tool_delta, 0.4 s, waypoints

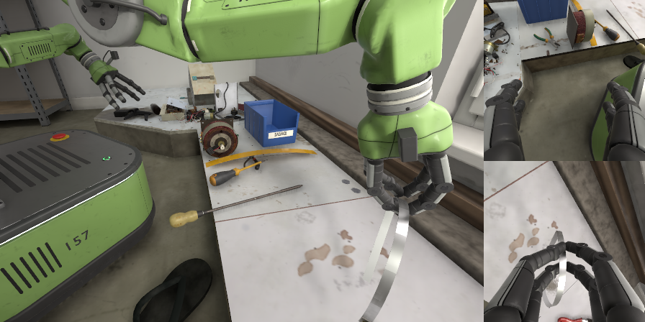R 236 206 258, 37 93 1, 87 -34 -36, 0, tips 18 -3 146, 18 7 146, -18 5 146, -18 -5 146. L -409 190 816, 65 76 -6, -4 -5 -100, 126, tips 18 74 147, 18 -74 147, -18 -74 147, -18 74 147. Camera 374, 0 48 87, 100 1 0

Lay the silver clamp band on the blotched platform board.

R492459540t500520488i500470482m500473483r500529482 L500500500r500500500
